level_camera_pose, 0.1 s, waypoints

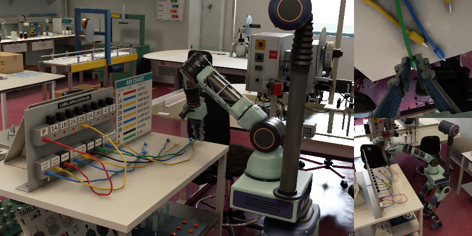R 129 637 2063, 19 93 31, -85 0 53, 13. Base. Camera 678, 1 26 97, 100 -3 0
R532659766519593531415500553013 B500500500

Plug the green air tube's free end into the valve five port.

R533653766518593532412500548000
